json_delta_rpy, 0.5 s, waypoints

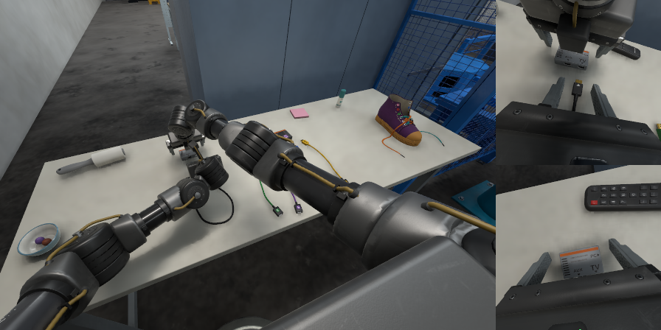R 793 -40 28, 46 2 -89, 7 -100 1, 110. L 690 -69 27, 84 6 -54, 7 -100 0, 50. Camera 125 -30 569, 64 -26 -72, -38 -93 0

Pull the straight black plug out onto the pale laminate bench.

{"right": {"position": {"x": -12.7, "y": -0.8, "z": 65.6}, "rotation": {"roll": 0.0, "pitch": 0.0, "yaw": -0.1}}, "left": {"position": {"x": -44.4, "y": -4.1, "z": 67.5}, "grip": 0.69}}
